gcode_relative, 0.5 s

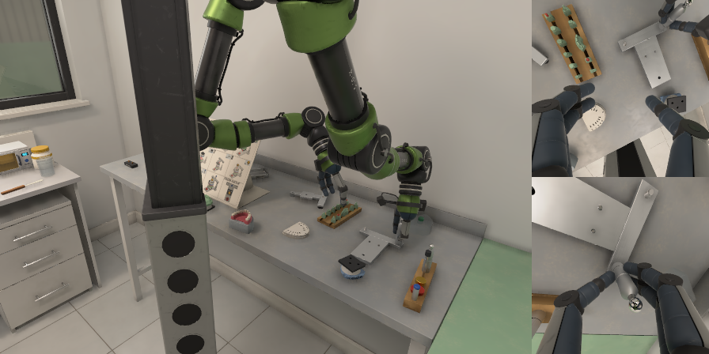R 520 50 52, 9 20 -98, 43 87 22, 10, tips 0 -15 145, 12 12 146, -12 13 147. L 345 150 151, 25 -7 -97, 8 -99 9, 69, tips 0 44 145, 12 -43 147, -12 -43 147. Base. Camera -89 -716 639, 22 88 -41, 97 -24 0

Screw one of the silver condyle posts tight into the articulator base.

T1 G91 G1 X-1.9 Y3.5 Z-1.2 A-0.5 B0.0 C-55.3 S0.0
T2 G91 G1 X0.0 Y0.0 Z0.0 A0.0 B0.0 C0.0 S69.6
